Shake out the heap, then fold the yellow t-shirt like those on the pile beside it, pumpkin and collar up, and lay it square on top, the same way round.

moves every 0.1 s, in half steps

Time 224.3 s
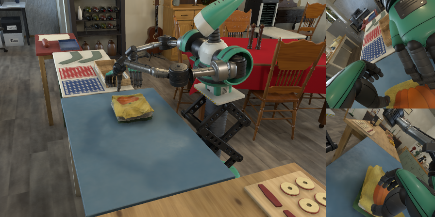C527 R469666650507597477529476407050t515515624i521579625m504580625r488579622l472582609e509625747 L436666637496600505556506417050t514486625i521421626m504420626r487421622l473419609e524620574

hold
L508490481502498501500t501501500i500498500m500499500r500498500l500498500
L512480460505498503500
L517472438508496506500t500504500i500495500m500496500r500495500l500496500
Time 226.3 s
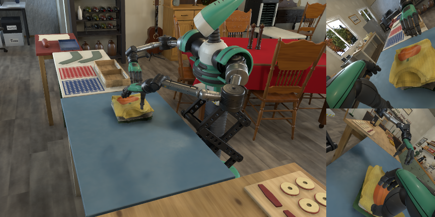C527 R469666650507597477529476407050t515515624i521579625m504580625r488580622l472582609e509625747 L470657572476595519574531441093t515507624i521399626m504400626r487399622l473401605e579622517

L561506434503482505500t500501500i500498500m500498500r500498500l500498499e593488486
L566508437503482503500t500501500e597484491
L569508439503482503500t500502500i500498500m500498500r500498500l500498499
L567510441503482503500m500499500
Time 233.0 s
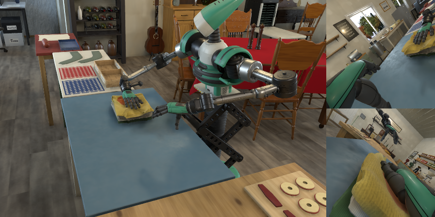C527 R465699624518588457532453418030t555604574i527644597m504653602r482645597l460622585e501651723 L510662534459590512587543476096t515512623i521394624m504394625r487393622l472397603e631606524

R504500501
hold
hold
Rt501500501
hold
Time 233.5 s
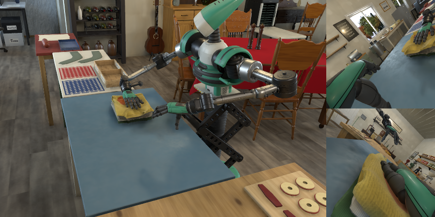C527 R466699624518588457533453418030t555603574i527644597m504653602r482645597l460622585e501651724 L510662534459590512587543476096t515512623i521394624m504394625r487393622l472397603e631606524

R502502501501498502500
R502504501t499501500
R505506503501496502500
R507506504500496500500
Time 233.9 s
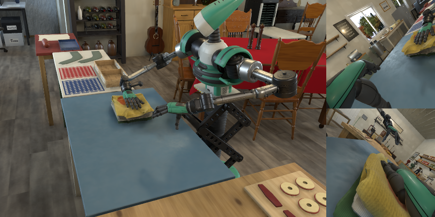C527 R466699625518589457534453418030t556604575i527644597m504653602r482645597l460622585e501651724 L510662534459590512587543476096t515512623i521394624m504394625r487393622l472397603e631606524

R509504504500494500500
R507504504500494500500
R507504502500494500500
R507502502
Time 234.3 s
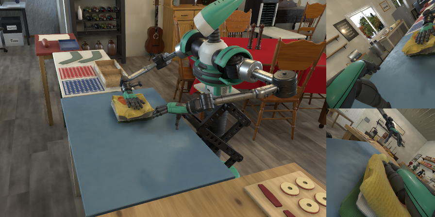C527 R467700625519588458537453420029t555604574i527644597m504653602r482645597l460623585e501652723 L510662534459590512587543476096t515512623i521394624m504394625r487393622l472397603e631606524

hold
hold
R502502501
Rt501500500
hold
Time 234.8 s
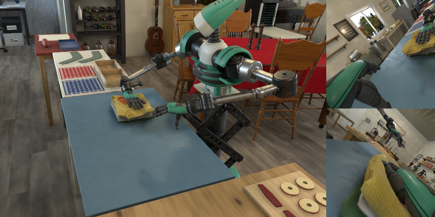C527 R468700625520588458538453420029t555604574i527644597m504653602r482645597l460623585e501651723 L510662534459590512587543476096t515512623i521394624m504394625r487393622l472397603e631606524

Rt502499500
hold
R502504499
R502508499
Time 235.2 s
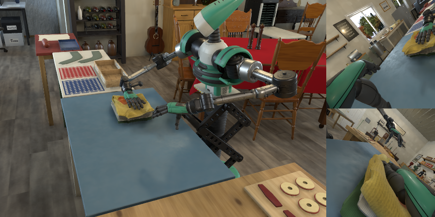C527 R468700625520588458538453420030t555604574i527644597m504653602r482645597l460623585e501651723 L510662534459590512587543476096t515512623i521394624m504394625r487393622l472397603e631606524

R501508502
R502508501
R502508501
R502510501
hold
R502510501t502499500l501501500
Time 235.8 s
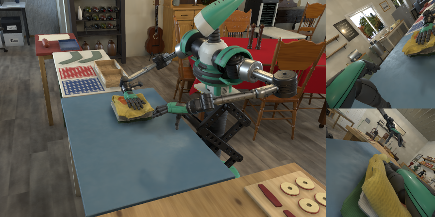C527 R468700625520588458538453420029t555604574i527644597m504653602r482645597l460623585e501652723 L510662534459590512587543476096t515512623i521394624m504394625r487393622l472397603e631606524

Ri500500499
hold
R502512501t503499500l500500499
hold
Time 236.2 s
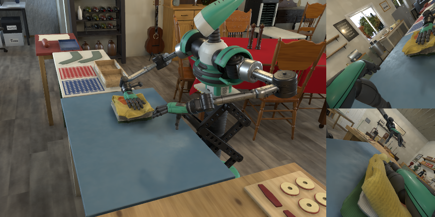C527 R468700625520588458537453420029t555604574i527644596m504653602r482645597l461624585e501652723 L510662534459590512587543476096t515512623i521394624m504394625r487393622l472397603e631606524

Ri500500501
hold
Rl499501498
Rt502499501l499502497
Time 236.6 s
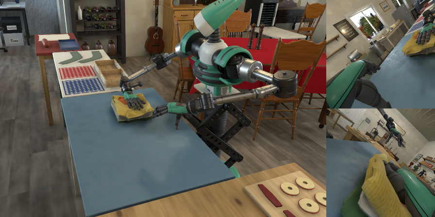C527 R468700625520588458538453420030t556604574i527644597m504653602r482645597l461622586e501652723 L510662534459590512587543476096t515512623i521394624m504394625r487393622l472397603e631606524

R500500500500500500500
R500498500i500500499l499502496
R501498502499500502500t502498501l499501496
R501492502t501499501i500499500l499502496
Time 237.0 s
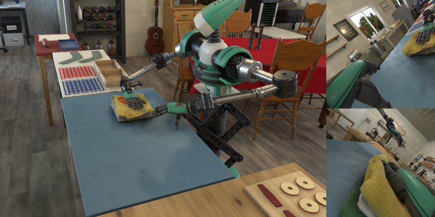C527 R468699626520589458538453420030t557603575i527644596m504653602r482645597l460623584e501652723 L510662534459590512587543476096t515512623i521394624m504394625r487393622l472397603e631606524

R500482500l500502497
R500474500i500500501l500500501
R498470501t499500500l501498503
R498468499t498501499
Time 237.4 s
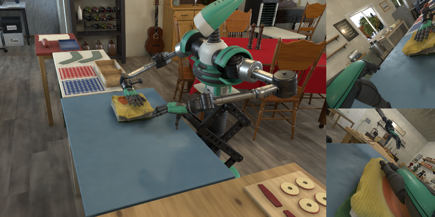C527 R468695626520589458538453420031t558603575i527644597m504653602r482645597l460624584e501650725 L510662534459590512587543476096t515512623i521394624m504394625r487393622l472397603e631606524

R498470499
R498474499
R498478499
R498486499
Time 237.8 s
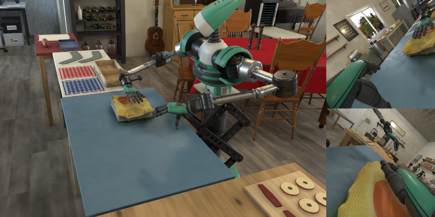C527 R467689625519589458538454420030t556604574i527644597m504653602r482645597l460623585e500649725 L510662534459590512587543476096t515512623i521394624m504394625r487393622l472397603e631606524

hold
hold
R499482511500502500500
R495464522500508500500
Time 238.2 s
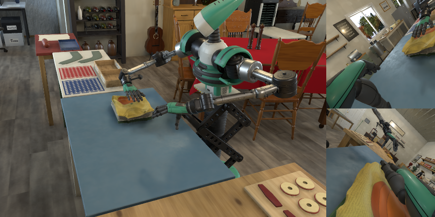C527 R467687626519589458537454420030t556604574i527644597m504653602r482645597l460623585e500648726 L510662534459590512587543476096t515512623i521394624m504394625r487393622l472397603e631606524

R492448533500514500500
R492442539502516499500e513458550
R492438548502518499500e519448557
R493440553502522499500
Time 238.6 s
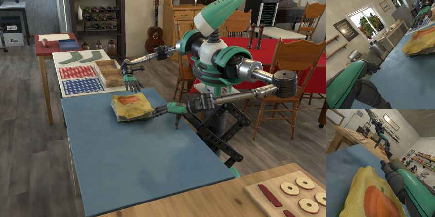C527 R465675635514589457527455415030t556604574i527644597m504653602r482645597l460623585e503640736 L510662534459590512587543476096t515512623i521394624m504394625r487393622l472397603e631606524

R496448563502526499500
R500454570502528499500
R501458574500528500500
R501460574502530499500
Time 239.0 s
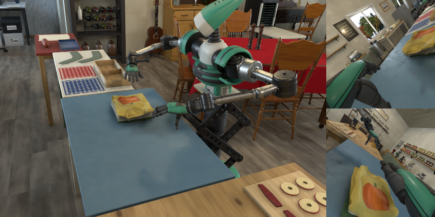C527 R464666649504589456509455411030t556604574i527644597m504653602r482645597l460623585e512625750 L510662534459590512587543476096t515512623i521394624m504394625r487393622l472397603e631606524

R500460572502530499500
R500462572502528499500
R500462572502528499500e560392517
R502464570502528499500e571428517
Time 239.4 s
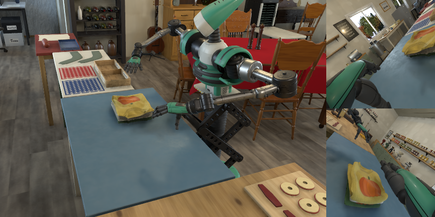C527 R464658664495590457490457410030t556604574i527644597m504653602r482645597l460623585e524600757 L510662534459590512587543476096t515512623i521394624m504394625r487393622l472397603e631606524

R501468560502524499500e566464516
R502476547502518499500e553484513
R501486527
hold
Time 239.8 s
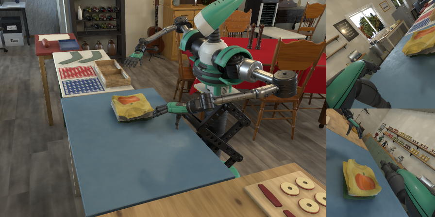C527 R464653672491590458480457412030t556604574i527644597m504653602r482645597l460623585e535594759 L510661534459590512587543476096t515512623i521394624m504394625r487393622l472397603e631606524

hold
R500500500500500500500
R500500500
hold
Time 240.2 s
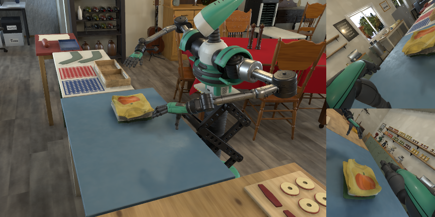C527 R464654672491590458480457412030t556604574i527644597m504653602r482645597l460623585e535594759 L510662534459590512587543476096t515512623i521394624m504394625r487393622l472397603e631606524

hold
Rt510493505i499495505m500498502r500500501
Rt522468521i497484515m500487511r501494506l501499501
Rt514438539i495473522m500470519r503484514l503498504
Rt480415545i496474519m500466518r505470520l506491510
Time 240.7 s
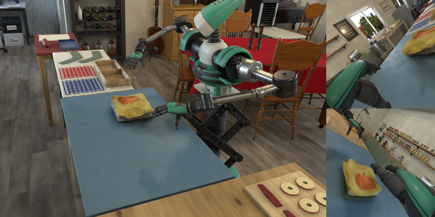C527 R464654672491590458480457412044t576575594i524629611m504639614r483638604l461622586e535594759 L510662534459590512587543476096t515512623i521394624m504394625r487393622l472397603e631606524

Rt442414530m500468511r504471517l510483516
Rt450443512i499487506m500481504r502480510l508488511
Rt466470498r501490504
Rt487490497i499495502l502496503
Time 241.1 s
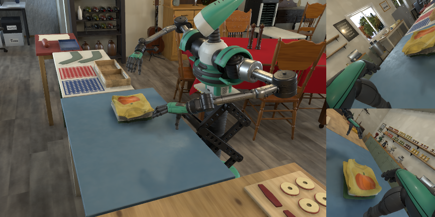C527 R464654672491590458480457412096t522492624i522608624m505607625r487609621l471607600e535594759 L510662534459590512587543476096t515512623i521394624m504394625r487393622l472397603e631606524

hold
hold
hold
hold
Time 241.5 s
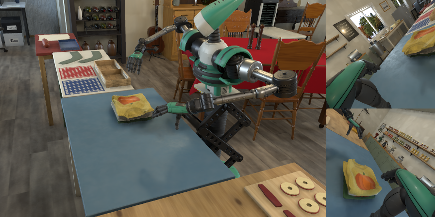C527 R464654672491590458480457412096t516488623i521606624m505607625r488607622l472604602e535594759 L510662534459590512587543476096t515512623i521394624m504394625r487393622l472397603e631606524

hold
hold
hold
hold
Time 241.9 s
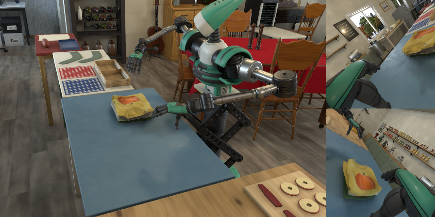C527 R464654672491590458480457412096t516488623i521606624m505607625r488607622l472604602e535594759 L510662534459590512587543476096t515512623i521394624m504394625r487393622l472397603e631606524

done
